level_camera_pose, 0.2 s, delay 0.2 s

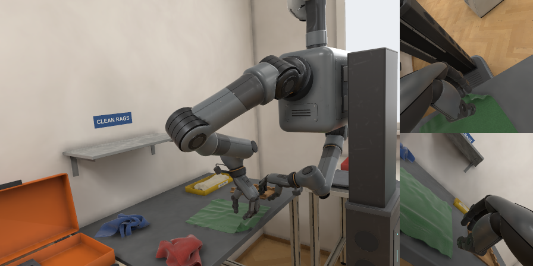R 250 439 1123, -36 83 43, -66 -55 52, 23, tips 17 27 123, 25 66 124, 6 66 124, -14 66 121. L 117 431 948, -27 94 20, -78 -34 52, 22, tips 17 -27 123, 25 -67 124, 6 -66 124, -14 -66 121. Base. Camera 502, -1 13 99, 100 8 0
R563610531464583543434445552023t500500500i500500500m500500500r500500500 L529608487473594520422466552022t500500500i500500500m500500500r500500500 B500500500

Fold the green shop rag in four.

R562610531465584542434446552025t500498500i500502500m500502500r500503500 L529608487474595518421468553022t500501500r500500501
